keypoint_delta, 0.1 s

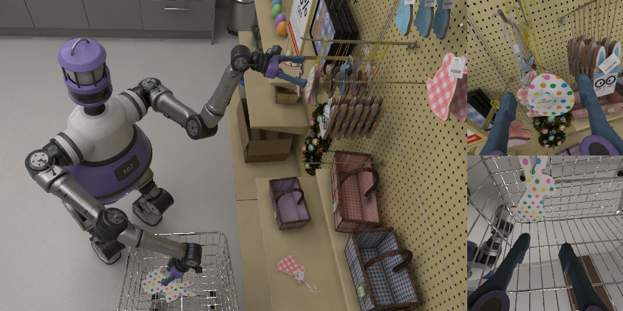R -142 1603 528, -48 87 -10, -23 -23 -94, 50. L 298 874 984, 99 14 -5, -5 0 -100, 100. Camera 2306, 6 81 58, 100 -8 0

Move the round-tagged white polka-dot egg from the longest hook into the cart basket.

R500500500500500500500500500 L527504499500500501500500501
